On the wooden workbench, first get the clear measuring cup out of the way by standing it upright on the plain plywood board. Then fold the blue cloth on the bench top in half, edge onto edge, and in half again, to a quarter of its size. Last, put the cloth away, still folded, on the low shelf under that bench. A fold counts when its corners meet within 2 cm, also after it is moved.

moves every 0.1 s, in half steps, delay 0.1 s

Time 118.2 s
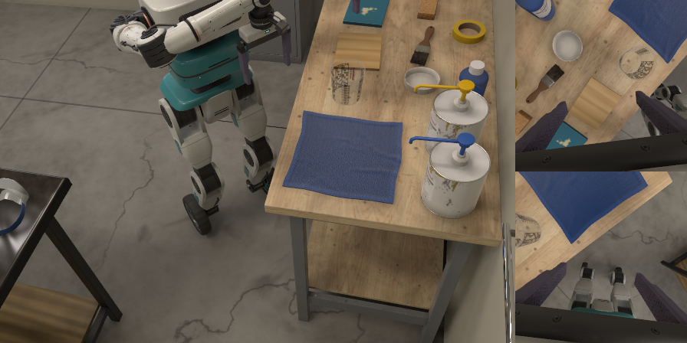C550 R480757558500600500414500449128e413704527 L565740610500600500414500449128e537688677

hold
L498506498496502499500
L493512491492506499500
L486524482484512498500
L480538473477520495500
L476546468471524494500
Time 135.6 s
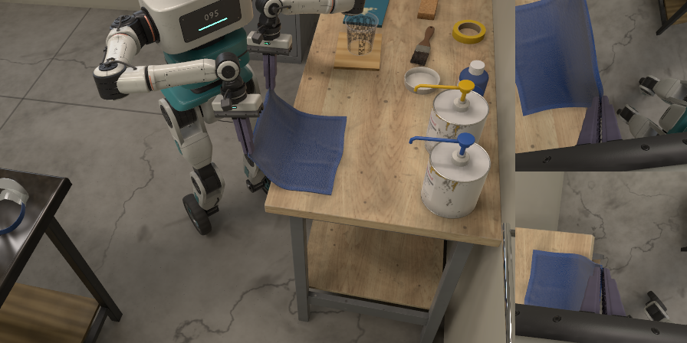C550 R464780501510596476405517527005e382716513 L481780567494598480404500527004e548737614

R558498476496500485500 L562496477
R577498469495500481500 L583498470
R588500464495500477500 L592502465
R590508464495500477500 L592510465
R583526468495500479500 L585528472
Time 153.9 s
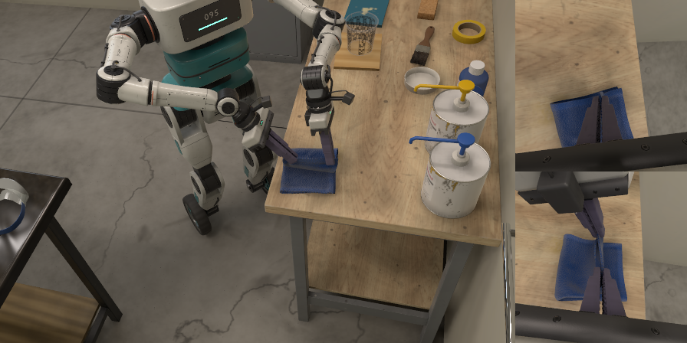C550 R496792498562577485477500403005e382720512 L522796496514594469477472407004e527744589

R494540459 L498538459
R496528469 L500526472
R497518479 L501516482
R497510490 L501508492
hold
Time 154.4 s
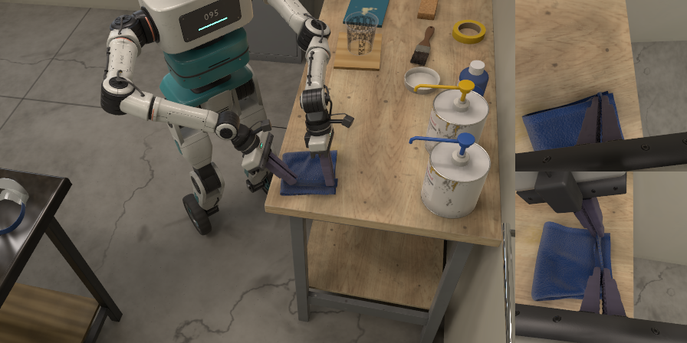C550 R495802488562577485477500403005e382727512 L521805486514594468477472407004e516746583

hold
hold
R499486510e498482502 L503488510
R499470522 L503472523
R503452537 L504454539e552486532
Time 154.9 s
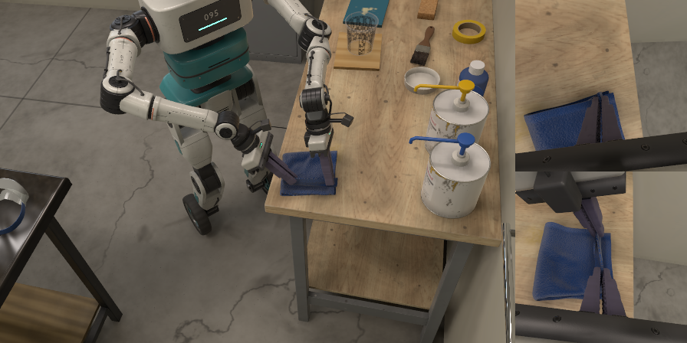C550 R495799490562577485476500403005e382724512 L521803488515593468477471407004e520746584

R503442547 L507440551
R504432557 L507432564
R505430565 L508430570
R506432570 L508432572
R506438570 L508438570
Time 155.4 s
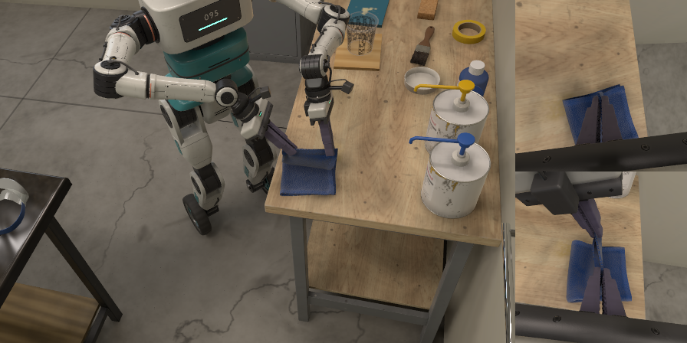C550 R496783504562577485476500403005e381715513 L523787503515593467477471407004e533742594

R504452555e508460513 L508454558
R504468539 L506470541
R501486520 L505486521
hold
hold
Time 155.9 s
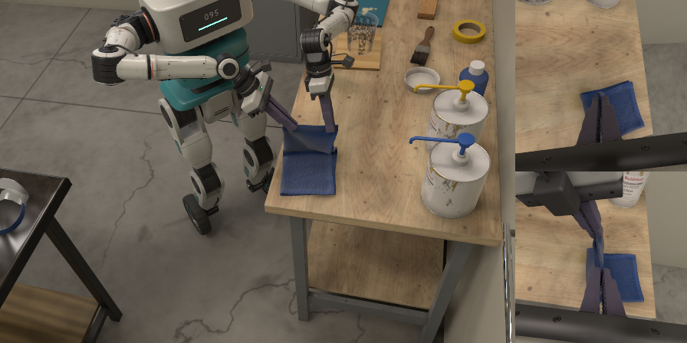C550 R497774516562577485476500403005e383706516 L524778514514594468477471407004e540740602

hold
hold
hold
hold
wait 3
R499496492 L501492494
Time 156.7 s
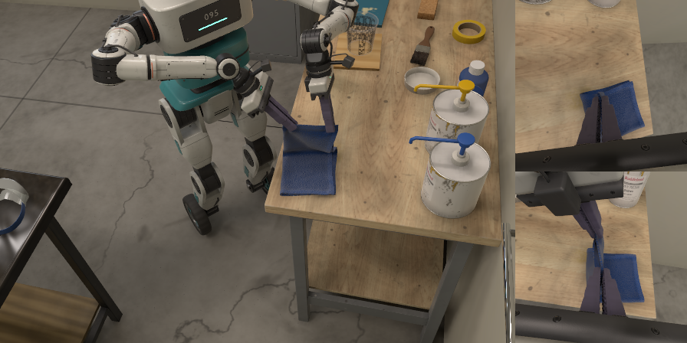C550 R497774516562577485476500403005e383706516 L524778514514594468477472407004e540740602

R499494482 L502488486
R496508469 L500500474
R494530459 L497520461
R494548447 L497542449
R493558438 L496556441
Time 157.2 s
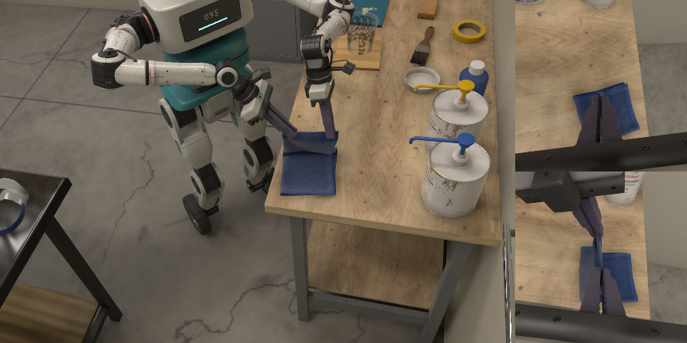C550 R497777509562577485477500403005e382709515 L523780507514594468477472407004e537739598

R493564434 L495560437
R491564436 L497562439e457510463
R492560442 L496558445
R493554450 L497550453
R494548459 L497544461
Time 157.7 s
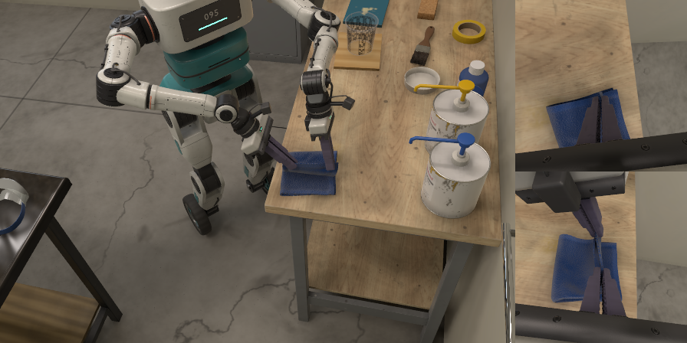C550 R495793493562577485477500403005e381720512 L522796492514594469477472407004e525742587

R495542465 L499538467
R494536471 L500532474
R495528477 L501526480
R496518487 L501514490
hold
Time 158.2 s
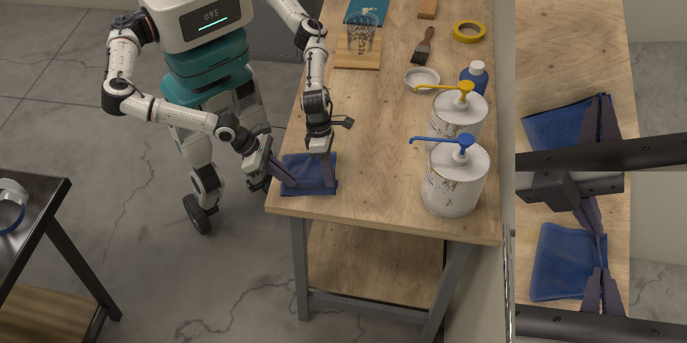C550 R495802486562577485477500403005e382728511 L521805484514594468477472407004e514744581

hold
hold
R497502495500500502512 L502500498498500500513
hold
R498502498500500500500
hold
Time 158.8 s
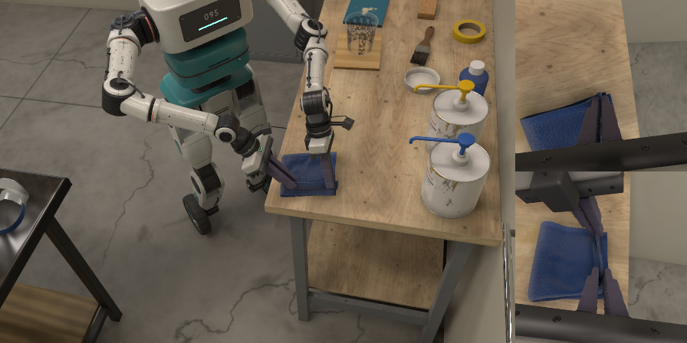C550 R494802486562577485477500403017e383728511 L521805484515593467477471407004e514745581

hold
hold
hold
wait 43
R500500498500500500507 L500500500500500500506
R501498496502502500500 L499500496
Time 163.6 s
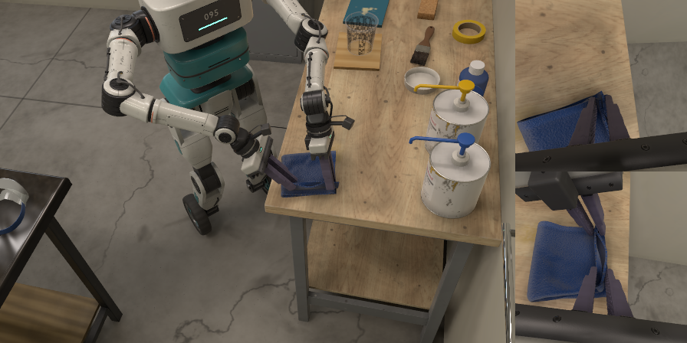C550 R494802485562577485477500403017e382728511 L521805484515593467477471407017e514745581

R499496494504506499513 L499498492500500500513
R496490487508510497500 L498490486
R490482484512516498500 L500480484
R473464490519522497500e476474501 L498464488500502498500
R454448495523528493500e451466501 L499452494498506498500
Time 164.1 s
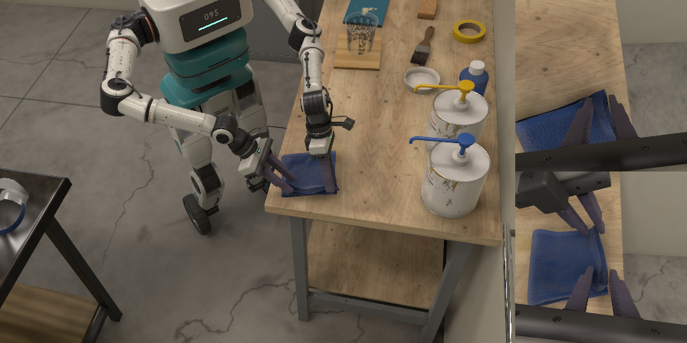C550 R493799483562577485467508406030e381728511 L521802481515593467477471407030e510742579

R432450494527534494500 L500454502496512497500
R415464488529538494500 L501468504495518495500
R406476482531538492500 L501482506495524493500
R406486480533538493500 L501490506493530493504
R420502480537540493500 L501496504489540492500
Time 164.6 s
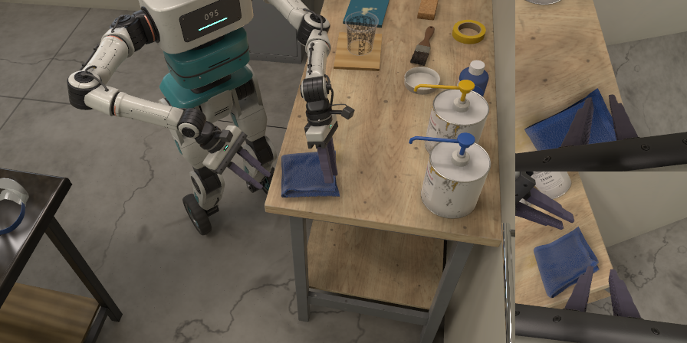C550 R471788480562577485440535428030e362722513 L521792482513591461460469414030e516740582

R438514483541540494500 L502502500487550490508e551518538
R452526485543538494500 L502504498488554488500
R460532486545540494500 L500506498488556488504
R464534487545540494500e490510503 L500506498486558488500
R466532485545540494500e490514503 L502506500484558488504
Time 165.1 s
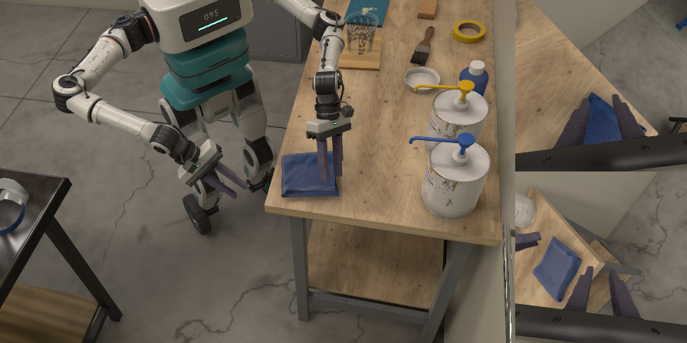C550 R455795475563578493423561481030e349726516 L521793482497584446419467452042e530747592

R466530485543540494500e485520504 L502504500486558486500
R464532487545540494500 L500506500486558486503
R464532487545540494500 L500508500486554488500
R466532487543540494500 L502514502489546490500
R466530485543540494500 L500520502493530493500
